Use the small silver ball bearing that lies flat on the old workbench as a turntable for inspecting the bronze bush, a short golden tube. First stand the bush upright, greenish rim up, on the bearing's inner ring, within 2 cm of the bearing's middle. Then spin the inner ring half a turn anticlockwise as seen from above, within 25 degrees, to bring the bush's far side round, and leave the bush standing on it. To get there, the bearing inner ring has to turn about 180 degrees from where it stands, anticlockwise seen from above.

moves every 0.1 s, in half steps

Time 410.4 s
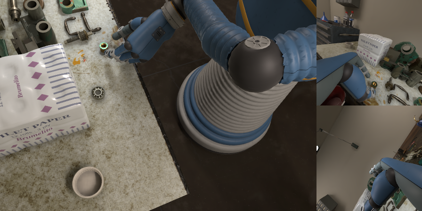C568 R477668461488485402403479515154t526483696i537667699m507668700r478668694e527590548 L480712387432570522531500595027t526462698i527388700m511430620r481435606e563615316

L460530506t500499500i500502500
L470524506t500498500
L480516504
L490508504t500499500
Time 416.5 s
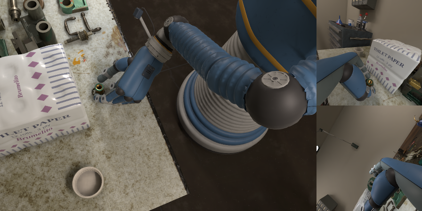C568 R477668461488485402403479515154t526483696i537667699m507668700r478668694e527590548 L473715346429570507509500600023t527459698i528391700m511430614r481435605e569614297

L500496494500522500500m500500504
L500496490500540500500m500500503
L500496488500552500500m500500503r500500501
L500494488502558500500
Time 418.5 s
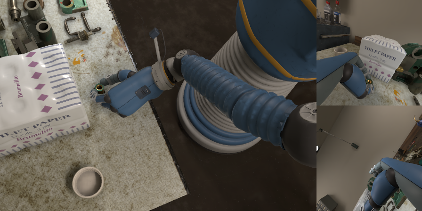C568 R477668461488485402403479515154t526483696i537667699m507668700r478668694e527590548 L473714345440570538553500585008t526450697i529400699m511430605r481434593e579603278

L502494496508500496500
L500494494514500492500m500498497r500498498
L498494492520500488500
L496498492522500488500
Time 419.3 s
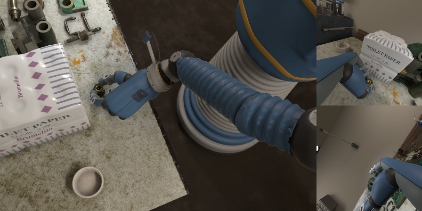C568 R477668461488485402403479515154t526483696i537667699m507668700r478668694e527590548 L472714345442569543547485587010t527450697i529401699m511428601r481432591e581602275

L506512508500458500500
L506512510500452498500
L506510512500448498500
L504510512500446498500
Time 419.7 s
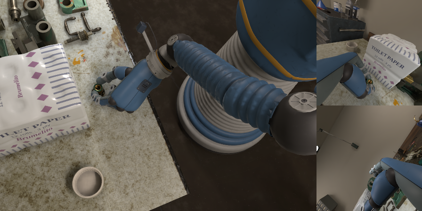C568 R477668461488485402403479515154t526483696i537667699m507668700r478668694e527590548 L472715345433569528524485596010t528451698i529401699m511428601r481432591e576606283

L504510512498446498500
L504510512498446498500e458558594
L502510512498446498500
L502510512500446498500
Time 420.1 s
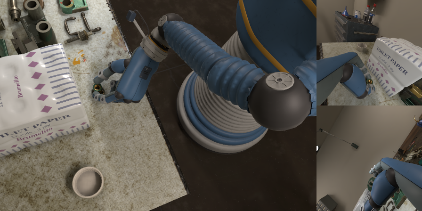C568 R477668461488485402403479515154t526483696i537667699m507668700r478668694e527590548 L472715345428569508496485599010t528451698i529401699m511428601r481432591e570612296

L500510512500446500500
L500510512500446500500
L500510510500448500500
L500508510500452500500
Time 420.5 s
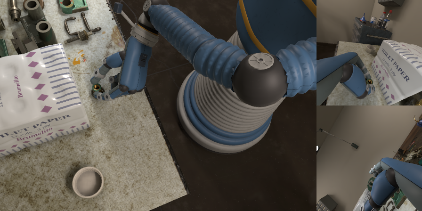C568 R477668461488485402403479515154t526483696i537667699m507668700r478668694e527590548 L471715346429569487469485594010t528451698i529401699m511428601r481432591e565619310

L502508508500462500500t500476493i503520494r500499499
L502508506500472498500
L502502506494484496500
L502496508488492492500
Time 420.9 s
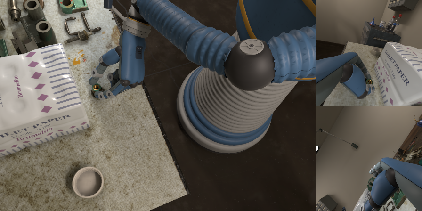C568 R477668461488485402403479515154t526483696i537667699m507668700r478668694e527590548 L471715346433570475455487588010t527450698i529401699m511428601r481431590e563622320

L500496510482496490500
L500496510478498488500t501482495i503515496
L502496508t501494499i501506499
Lt500501500i500500499
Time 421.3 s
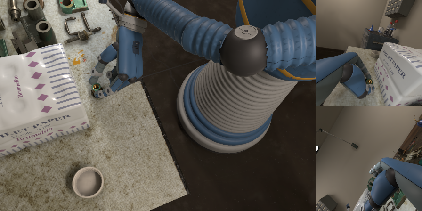C568 R477668461488485402403479515154t526483696i537667699m507668700r478668694e527590548 L470715347437571468453499588010t527450698i529399700m511428601r481431590e562623329

Lt500503500i499499499
Lt500504500i500498499
Lt500504500i500497500
Lt500506500i499494501m500502508r500503507
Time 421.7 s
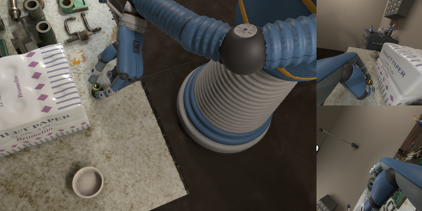C568 R477668461488485402403479515154t526483696i537667699m507668700r478668694e527590548 L471715347437570467453500588017t527455698i529396699m511428601r481431590e562624330

Lm500501509r500505510
Lm500501508r500503512
Lt500501500i500499500r500501509
L502496498500502500500m500500503r500500506
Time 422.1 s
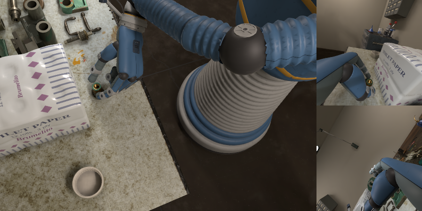C568 R477668461488485402403479515154t526483696i537667699m507668700r478668694e527590548 L471715347437570467453500589022t527459698i528392700m511430610r481435604e562624331

L504496496500514500500m500500503
L504496492500530500500m499500504
L506496488500552500500m499500504r500500501
L508496484500568500500m500500504
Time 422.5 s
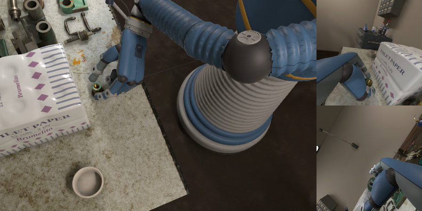C568 R477668461488485402403479515154t526483696i537667699m507668700r478668694e527590548 L470714347432570478469500595022t527459698i528391700m511430615r481435606e562621324

L508496482500578500500m500500504e525442366
L508494482500582500500m500499504e535436360
L506494482500584498500
L506494484502584498500
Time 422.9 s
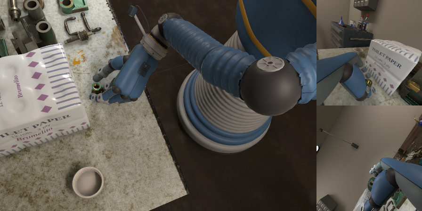C568 R477668461488485402403479515154t526483696i537667699m507668700r478668694e527590548 L470714346429570507511501599023t527459698i528391700m511430619r481435606e566611303

L504496486502578498500m500500501
L506496486502570498500
L506494490500556498500
L504494490500544498500t500497500i500504500
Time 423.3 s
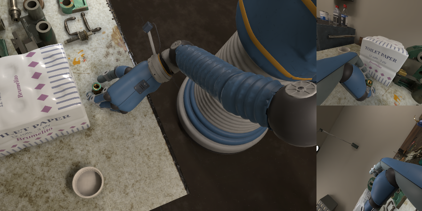C568 R477668461488485402403479515154t526483696i537667699m507668700r478668694e527590548 L470714346436570532546500589022t527459698i528391700m511430620r481435606e573602286

Lt500489500i501511500
Lt500489500i501511500
Lt500494500i500502500
Lt500497498i500505498m500500498r500500499
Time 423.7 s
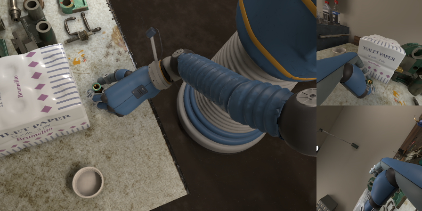C568 R477668461488485402403479515154t526483696i537667699m507668700r478668694e527590548 L471714345440571538553500585011t527451698i529398700m511430620r481435606e576599282

Lt501488496i502514495m500501495r500500495
Lt502479493i504524492
Lm500501495r500500495
Lt503477493m500500495r500500495
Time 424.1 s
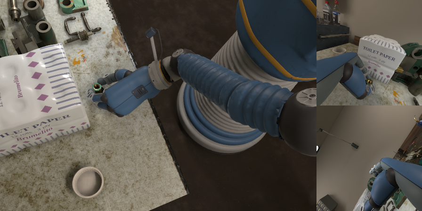C568 R477668461488485402403479515154t526483696i537667699m507668700r478668694e527590548 L471714345440571537553500585008t526450697i529401699m511431614r482435600e576599282

Li503522493m500500495
Lm500500495r500499496
L504496500m500500495r500499496
hold
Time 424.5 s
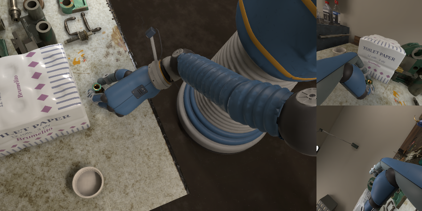C568 R477668461488485402403479515154t526483696i537667699m507668700r478668694e527590548 L471714345440571537553500585008t526450697i529401699m511430607r481434595e576599282

Lm500500495r500499496
hold
Lm500499496r500498497
L502494498502502500500
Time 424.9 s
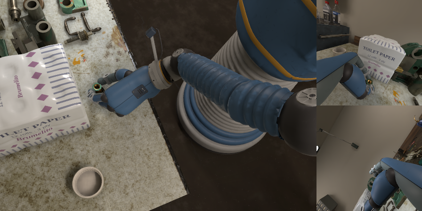C568 R477668461488485402403479515154t526483696i537667699m507668700r478668694e527590548 L471714345440571537553500585009t526450697i529401699m511430602r481433591e576599282

L504492496506502498500m500498498r500498499
L506492494512500494500
L510492492516500490500
L510496490520500490500
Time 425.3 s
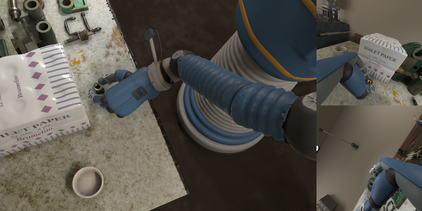C568 R477668461488485402403479515154t526483696i537667699m507668700r478668694e527590548 L472714345442570542553493585010t526450697i529401699m511428601r481431590e577598280

L506500490518500490500
L504508494514494492500
L504514498508488496500
L504514502502478498500
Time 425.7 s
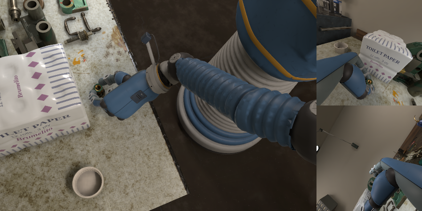C568 R477668461488485402403479515154t526483696i537667699m507668700r478668694e527590548 L472714344443569545550485585010t527450697i529401699m511428601r481431590e579597277

L506512506500468500500
L506512508500458498500e462542558
L508512510500452498500
L506512512500448498500
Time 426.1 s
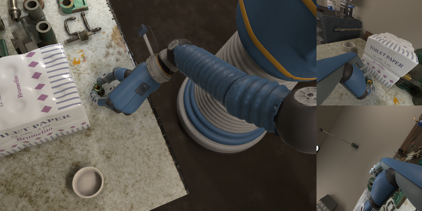C568 R477668461488485402403479515154t526483696i537667699m507668700r478668694e527590548 L472715345435569532531485594010t527451697i529402699m511428601r481431590e575601283

L506510512500446498500
L506510512500446498500
L504510512500446498500
L504510512500446498500
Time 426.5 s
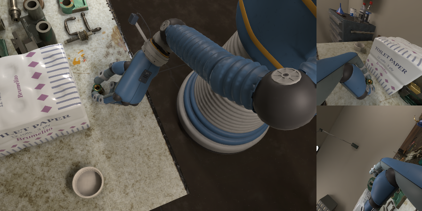C568 R477668461488485402403479515154t526483696i537667699m507668700r478668694e527590548 L471715345429569513503485599010t527451697i529402699m511428601r481431590e569606294

L502510512500446498500
L502510512500446500500
L502510512500446500500
L502510510500448500500
